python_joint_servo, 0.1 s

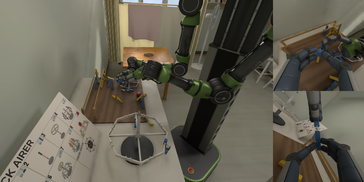R joints 59 -8 99 66 -104 -57, 446 -379 149, 92 37 16, 10 -59 80, 7, tips 0 -12 145, 12 12 147, -12 12 147. L joints -44 20 92 54 -85 50, 445 -312 197, 33 -74 -59, -93 -34 -10, 10, tips 0 15 145, 12 -12 147, -12 -11 147. Torso joints 640. Base. Camera 899 302 662, -53 -61 -58, -77 64 3
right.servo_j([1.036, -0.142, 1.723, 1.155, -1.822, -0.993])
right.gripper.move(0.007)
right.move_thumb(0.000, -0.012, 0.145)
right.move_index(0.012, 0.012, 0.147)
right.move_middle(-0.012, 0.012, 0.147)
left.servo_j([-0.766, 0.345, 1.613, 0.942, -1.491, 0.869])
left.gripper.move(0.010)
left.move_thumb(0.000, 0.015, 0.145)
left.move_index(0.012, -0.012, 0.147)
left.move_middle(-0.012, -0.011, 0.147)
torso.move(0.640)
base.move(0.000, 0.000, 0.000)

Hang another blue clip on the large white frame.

right.gripper.move(0.000)
right.move_thumb(0.000, -0.005, 0.142)
right.move_index(0.012, 0.005, 0.144)
right.move_middle(-0.012, 0.005, 0.144)
left.gripper.move(0.000)
left.move_thumb(0.000, 0.014, 0.145)
left.move_index(0.012, -0.009, 0.147)
left.move_middle(-0.012, -0.008, 0.147)
